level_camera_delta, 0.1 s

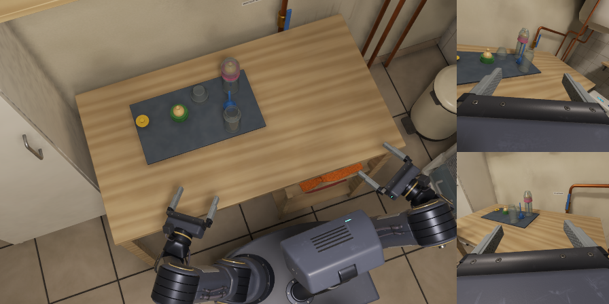R 420 1429 466, -72 7 69, 68 -4 73, 110. L -111 1473 369, 34 9 94, 92 -25 -31, 110. Base. Camera 1659, -1 95 33, 100 1 0

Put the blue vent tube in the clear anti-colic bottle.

R500513500 L500513500 B500500500
